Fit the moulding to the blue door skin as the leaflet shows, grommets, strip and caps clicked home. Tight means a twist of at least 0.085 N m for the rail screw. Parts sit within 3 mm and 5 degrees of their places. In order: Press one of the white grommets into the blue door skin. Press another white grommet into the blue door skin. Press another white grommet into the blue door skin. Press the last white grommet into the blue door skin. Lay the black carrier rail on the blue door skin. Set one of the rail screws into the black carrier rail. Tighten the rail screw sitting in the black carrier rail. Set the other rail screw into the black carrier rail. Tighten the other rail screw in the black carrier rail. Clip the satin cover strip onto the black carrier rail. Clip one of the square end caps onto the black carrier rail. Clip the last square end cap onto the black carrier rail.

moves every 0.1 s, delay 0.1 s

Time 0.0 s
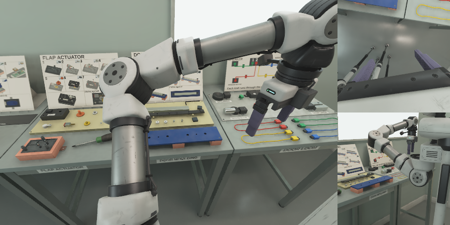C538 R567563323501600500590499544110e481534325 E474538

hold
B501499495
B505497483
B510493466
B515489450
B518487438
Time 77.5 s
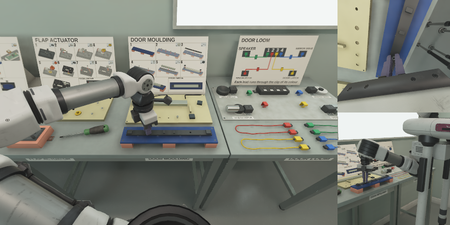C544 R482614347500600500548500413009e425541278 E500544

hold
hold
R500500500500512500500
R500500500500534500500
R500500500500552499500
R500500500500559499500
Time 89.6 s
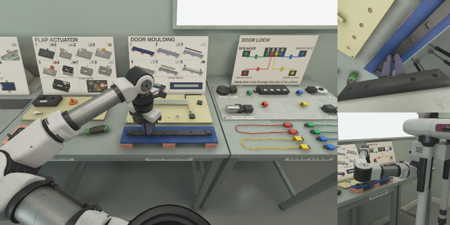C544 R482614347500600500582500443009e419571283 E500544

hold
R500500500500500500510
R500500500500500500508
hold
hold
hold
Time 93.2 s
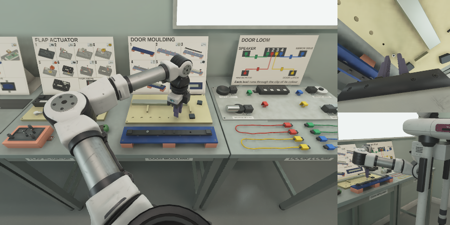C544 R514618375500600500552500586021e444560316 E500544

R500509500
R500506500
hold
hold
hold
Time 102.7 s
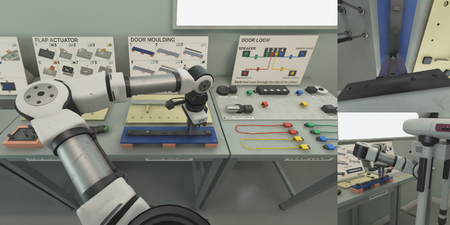C544 R525613347500600500461500592017e442548310 E500544

R500499500500440501500e500500500
R500500500501440501500
R500500500501440501500e499501500
R500500500501440500500e499501500
R500500500500440500500e499504501
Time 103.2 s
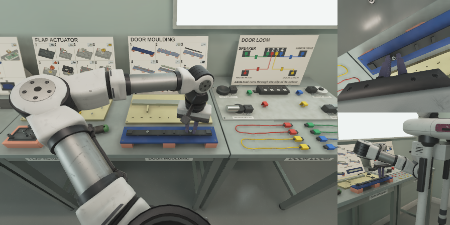C544 R525613347500600500401500513017e443545310 E500544

R500500500500440500500e499502500
R500500500500440500500e501497499
R500500500500440501500e500502501
R500500500500440501500e500502501
R500500500500440500500
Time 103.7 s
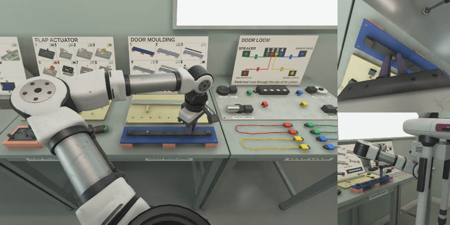C544 R525613347500600500438500421017e442546310 E500544

R500500500501440500500
R500500500500452501500e504485497
R500500500500474501500
hold
hold
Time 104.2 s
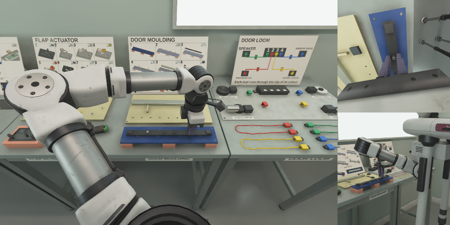C544 R525613347500600500509500400017e443542309 E500544

R500500499500500500484
hold
R500500500
hold
hold
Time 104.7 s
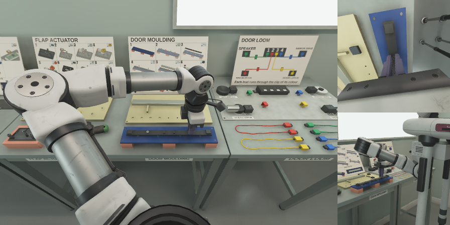C544 R525613346500600500509500400009e443541308 E500544

hold
R500500500500513500500
R500500500500535499500
R500500501500552499500
R500500501499559499500
R500500501500560500500
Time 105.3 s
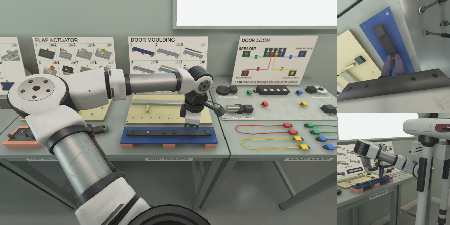C544 R525613346500600500469500405009e442545309 E500544

R500500501500560500500e496521505
R500500500500560499500
R500500501500560499500
R500500501500560499500
R500500501500560500500
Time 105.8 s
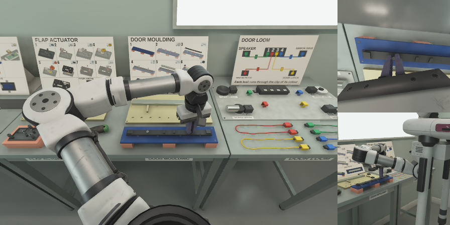C544 R525613346500600500402500479009e441554312 E500544

R500500501500560499500
R500500501500560499500
R500500501500560499500
R500500501500560500500
R500500501500560499500
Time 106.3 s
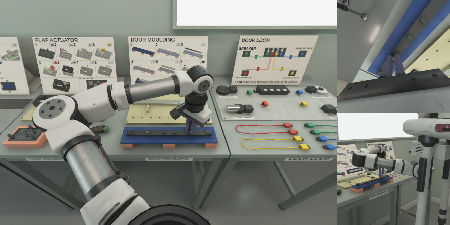C544 R525613346500600500432500574009e441561313 E500544

R500500501500560499500e501516503
R500500501500560499500
R500500501500560500500
R500500501500560500500e499495499
R500500501500560500500e498492498
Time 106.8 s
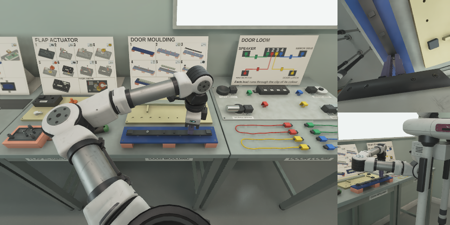C544 R525613346500600500529500596009e441568315 E500544

R500500501500560500500
R500500501500560500500
R500500501500560499500e500503500
R500500501500560499500e499493498
R500500501500560500500
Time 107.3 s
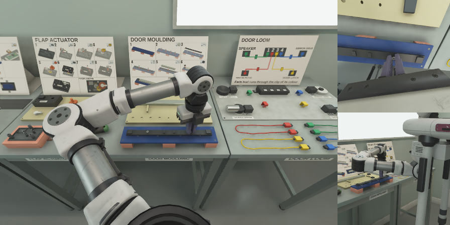C544 R525613346500600500597500523009e441568314 E500544

R500500501500560500500
R500500501500560500500
R500500501500560500500
R500500501500548499500
R500500501500526499500
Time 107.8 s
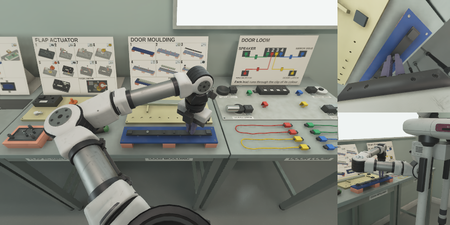C544 R525613346500600500569500428009e441569315 E500544

hold
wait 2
R500500501500499500510
R500500501500499500507
hold
hold
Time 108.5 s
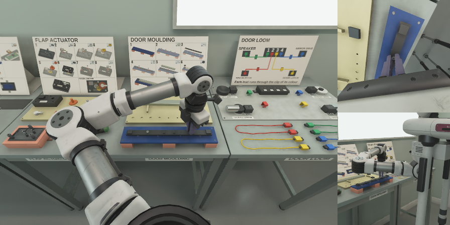C544 R525613346500600500551500414009e441570315 E500544

hold
hold
R500500499500488500500
R500500499500466501500
R500500500500448501500
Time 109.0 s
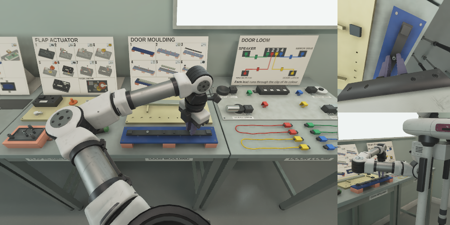C544 R525613347500600500560500420016e441570315 E500544

R500500500501440500500
R500500500501439500500
R500500500500440500500
R500500500500440500500
R500500500500440500500
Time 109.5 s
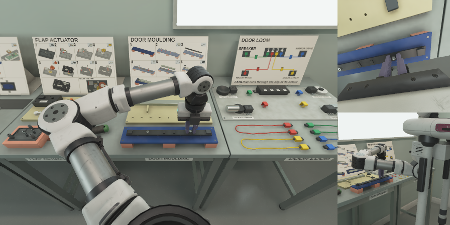C544 R525613347500600500600500509016e441564314 E500544

R500499500500440500500
R500499500500440500500
R500500500500440501500
R500501500500440501500
R500500500500440500500e501488497
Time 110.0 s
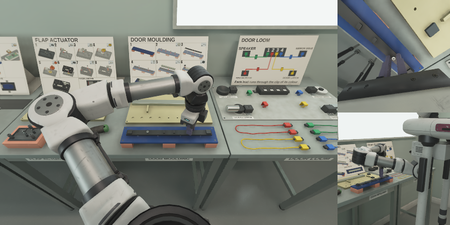C544 R525613347500600500542500591016e441557312 E500544

R500500500501440500500
R500500500501440500500
R500500500500440500500
R500500500500440500500
R500500500500440501500
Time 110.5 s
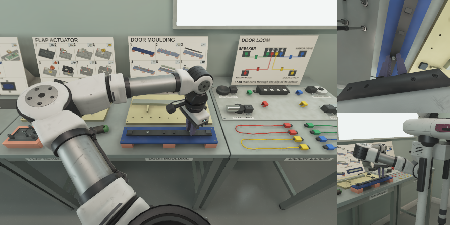C544 R525613347500600500443500582016e442550311 E500544

R500499500500440501500e501496499
R500499500501440500500e499503500
R500500500501440500500
R500500500501440500500e500501500
R500500500500440501500
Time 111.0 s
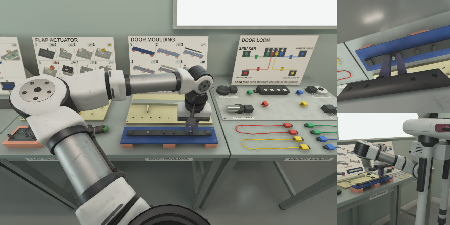C544 R525613347500600500400500493016e442545309 E500544

R500501500500440500500e500502501
R500500500500440500500e500502501
R500500499500440500500
R500500500500440501500e503488497
R500500500500440501500
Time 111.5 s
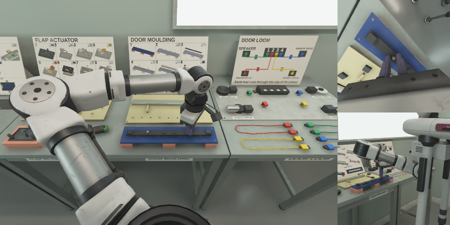C544 R525613346501600500456500410016e442546309 E500544

R501500500500452500500
R500499500500474500500
hold
hold
R500501500500500500484
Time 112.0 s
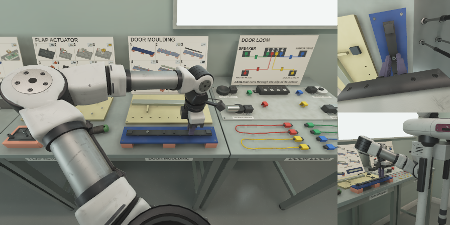C544 R525613347500600500509500400016e444539308 E500544

hold
R500500500
hold
hold
hold
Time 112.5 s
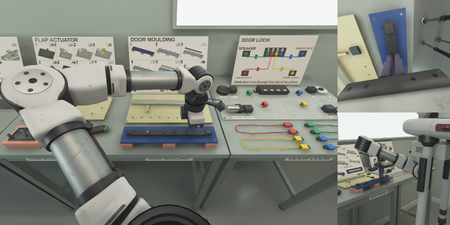C544 R525613346500600500509500400009e444539308 E500544

R500500500500513500500
R500500500500535500500
R500500501500552500500
R500500501500559500500e494522506
R500500501500560499500
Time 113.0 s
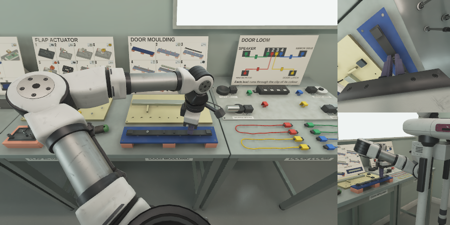C544 R525613346500600500459500409009e443543309 E500544

R500500501500560499500
R500500501500560499500
R500500501500560500500
R500500501500560500500
R500500501500560499500
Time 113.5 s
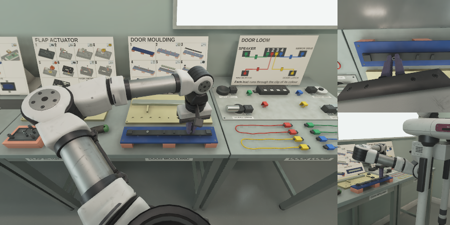C544 R525613346500600500401500489009e441552311 E500544

R500500501500560499500
R500500501500560499500e500518504
R500500501500560499500
R500500501500560499500
R500500501500560499500
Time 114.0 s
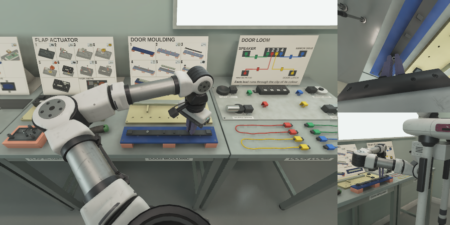C544 R525613346500600500440500580009e441560313 E500544

R500500501500560500500
R500500501500560500500
R500500501500560500500
R500500501499560499500
R500500501499560499500e501497500
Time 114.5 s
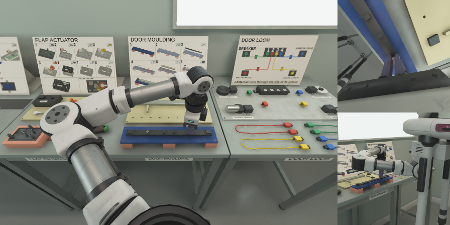C544 R525613346500600500539500592009e441566314 E500544

R500500501500560500500
R500500501500560500500
R500500500500560500500
R500500500500560499500e501500500
R500500500500560499500e498490497
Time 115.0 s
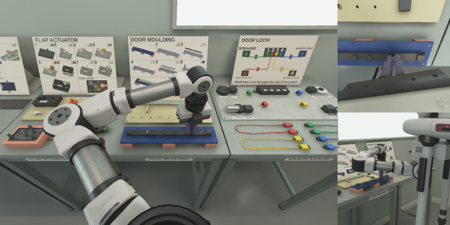C544 R525613346500600500599500513009e441568315 E500544

R500500500500560499500
R500500500500560500500
R500500500500560500500
R500500500500548500500
R500500501500526500500
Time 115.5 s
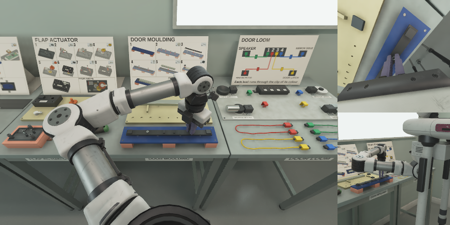C544 R525613346500600500562500422009e441568314 E500544

hold
hold
hold
R499500501500500500510
R499500501500500500508
hold
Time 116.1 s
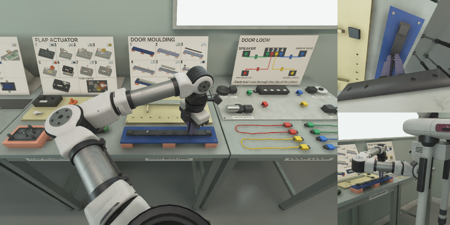C544 R525613346500600500550500414009e441569315 E500544

hold
R500500500500499500500
hold
R500500500500487500500
R500500500500465500500
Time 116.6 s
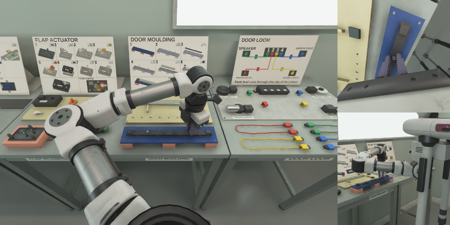C544 R525613347500600500552500414017e441569315 E500544

R500500500500447500500
R500500500500441500500
R500500500500440501500
R500500500500440501500
R500500500501440500500
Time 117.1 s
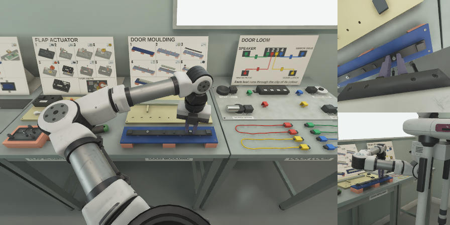C544 R525613347500600500599500489017e441564314 E500544

R500499500501440500500
R500499500500440500500
R500500500500440500500
R500501500500440500500
R500500500500440500500
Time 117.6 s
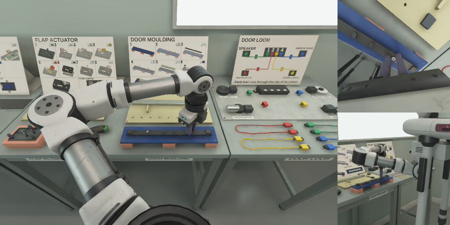C544 R525613347500600500560500580017e441557312 E500544

R500500500500440500500e501487497
R500500500500440501500
R500500499500440501500
R500499500501440500500
R500500500501440500500
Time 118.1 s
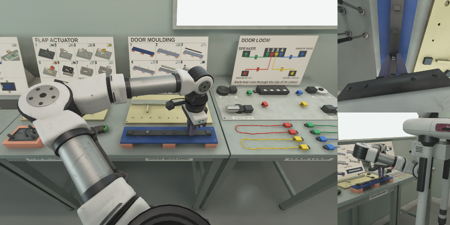C544 R525614346500600500461500592017e442550311 E500544

R500500500500440500500e502496499
R501500500500440500500e500503501
R500500500500440500500
R500500500501440501500e500502501
R500500500500440501500
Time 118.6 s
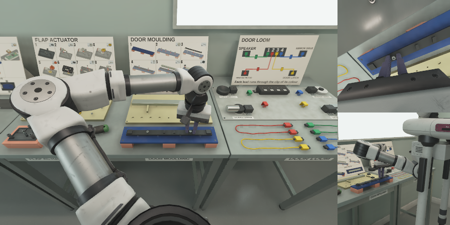C544 R525613347500600500401501513017e442546309 E500544

R500500500500440500500e500501500
R500499500500439500500e499501500
R500500499500440501500
R500500500500440501500e500502501
R500500500501440501500e499502500
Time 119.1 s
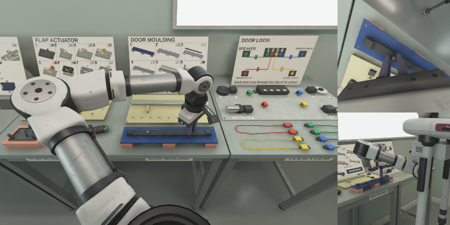C544 R525614346500600500438500421017e442546310 E500544

R500500500501440500500
R500500500500452500500
R500500500500474500500
hold
hold
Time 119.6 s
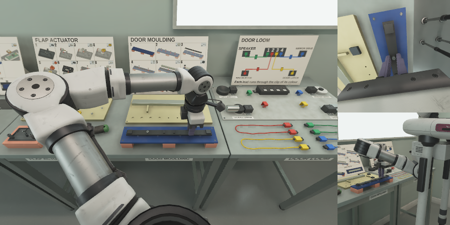C544 R525613347500600500509500400017e443543309 E500544

R500500500500501500484
hold
hold
hold
hold
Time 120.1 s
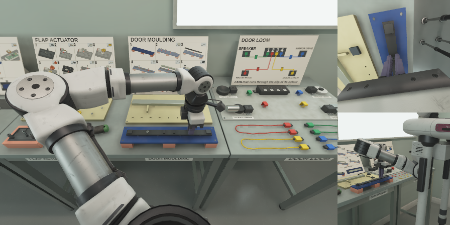C544 R525613346500600500508500400009e443543309 E500544

hold
R500500500500512500500
R500500500500534500500
R500500501500552500500e496519505
R500500501499559500500
R500500501499560500500
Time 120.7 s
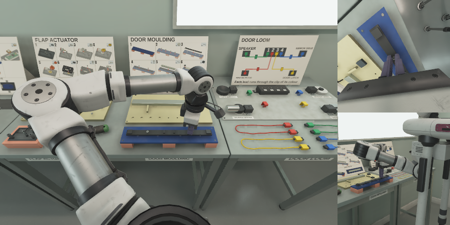C544 R525613346500600500459500409009e442547310 E500544

R500500501500560499500
R500500501500560499500
R500500501500560499500
R500500501500560499500
R500500501500560499500
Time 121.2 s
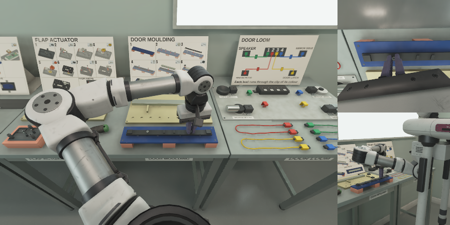C544 R525613346500600500401500489009e441555312 E500544

R500500501500560499500e498518503
R500500501500560499500
R500500501500560499500
R500500501500560499500
R500500501500560499500
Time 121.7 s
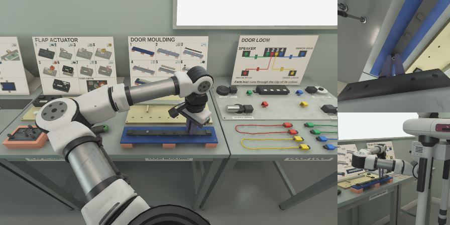C544 R525614346500600500440500580009e441563314 E500544

R500500501500560499500
R500500501500560500500
R500500501500560500500e502504502
R500500501500560500500e501495500
R500500501500560499500
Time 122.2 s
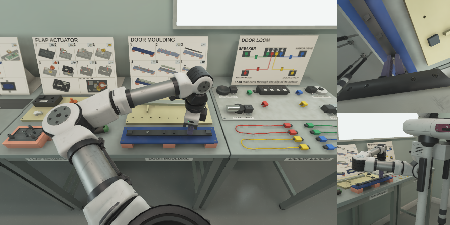C544 R525614346500600500539500592009e441567314 E500544

R500500501500560499500
R500500501500560500500
R500500500500560500500e500493499
R500500500500560500500e501489499
R500500500500560500500
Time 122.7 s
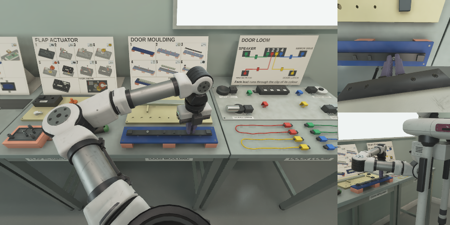C544 R525614346500600500599500513009e441568314 E500544

R500500501500560500500
R500500501499561500500
R500500501499560500500
R500500501500548499500
R500500501500525499500
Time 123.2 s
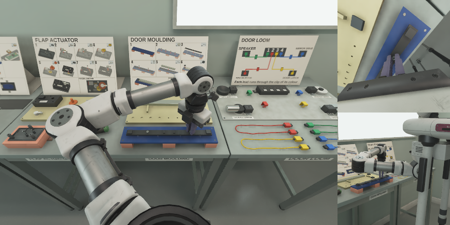C544 R525614346500600500562500422009e441569315 E500544

hold
R500500501500501500500
hold
hold
R500500501501499500510
R500500501501499500507
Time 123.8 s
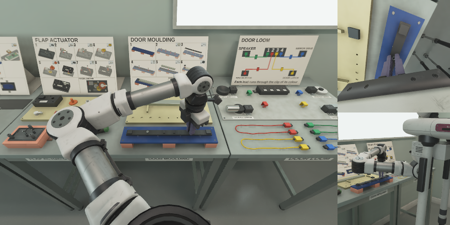C544 R525614346500600499550499414009e441571315 E500544

hold
hold
R500500500
hold
R500500500500496500500
